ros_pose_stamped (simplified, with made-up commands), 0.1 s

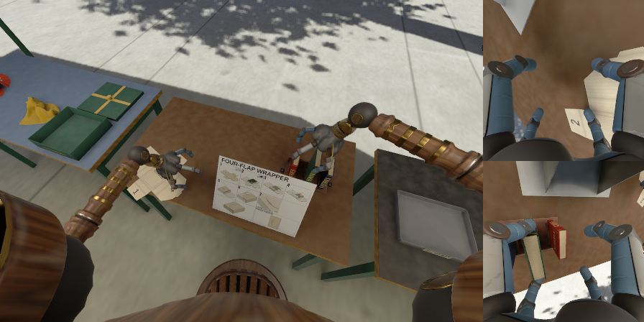R 640 -233 231, 10 37 -93, 85 45 27, 131, tips 0 -82 179, 68 0 179, 0 68 179, -81 5 179. L 609 335 49, 30 -44 -85, -92 9 -37, 145, tips 0 83 178, 81 0 179, 0 -81 179, -82 1 178. Base. Camera 106 5 949, 55 5 -84, 9 -100 0
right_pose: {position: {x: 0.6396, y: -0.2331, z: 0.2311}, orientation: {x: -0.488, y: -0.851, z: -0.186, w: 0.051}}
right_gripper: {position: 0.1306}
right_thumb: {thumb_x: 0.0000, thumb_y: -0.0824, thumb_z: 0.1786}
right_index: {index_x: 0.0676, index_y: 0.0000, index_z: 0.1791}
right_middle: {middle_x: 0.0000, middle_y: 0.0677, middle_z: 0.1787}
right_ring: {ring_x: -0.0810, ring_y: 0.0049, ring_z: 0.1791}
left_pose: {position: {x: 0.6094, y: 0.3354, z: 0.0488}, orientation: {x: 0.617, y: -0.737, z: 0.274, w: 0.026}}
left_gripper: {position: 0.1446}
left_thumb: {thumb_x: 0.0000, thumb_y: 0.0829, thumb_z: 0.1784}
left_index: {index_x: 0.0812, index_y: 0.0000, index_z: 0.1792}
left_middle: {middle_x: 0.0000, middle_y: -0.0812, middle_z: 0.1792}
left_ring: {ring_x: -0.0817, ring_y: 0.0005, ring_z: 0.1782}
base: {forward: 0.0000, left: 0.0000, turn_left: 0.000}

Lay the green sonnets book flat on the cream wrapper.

right_pose: {position: {x: 0.6396, y: -0.2325, z: 0.2362}, orientation: {x: -0.488, y: -0.851, z: -0.185, w: 0.051}}
right_gripper: {position: 0.1155}
right_thumb: {thumb_x: 0.0000, thumb_y: -0.0742, thumb_z: 0.1786}
right_index: {index_x: 0.0672, index_y: 0.0000, index_z: 0.1791}
right_middle: {middle_x: 0.0000, middle_y: 0.0674, middle_z: 0.1787}
right_ring: {ring_x: -0.0674, ring_y: -0.0049, ring_z: 0.1790}
left_pose: {position: {x: 0.6085, y: 0.3349, z: 0.0492}, orientation: {x: 0.617, y: -0.737, z: 0.275, w: 0.026}}
left_gripper: {position: 0.1473}
left_thumb: {thumb_x: 0.0000, thumb_y: 0.0851, thumb_z: 0.1784}
left_index: {index_x: 0.0816, index_y: 0.0000, index_z: 0.1792}
left_middle: {middle_x: 0.0000, middle_y: -0.0816, middle_z: 0.1792}
left_ring: {ring_x: -0.0844, ring_y: 0.0026, ring_z: 0.1782}
